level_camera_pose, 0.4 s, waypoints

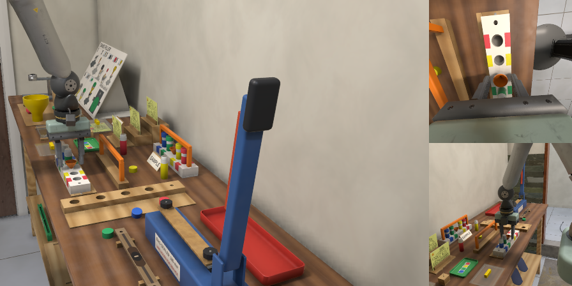R -387 485 1185, 1 100 -1, -88 1 -47, 46. Base. Camera 537, 2 33 94, 100 -5 0
R403621546501600499412501453046 B500500500

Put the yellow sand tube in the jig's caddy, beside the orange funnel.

R411610547501600499412501453043 B499500500
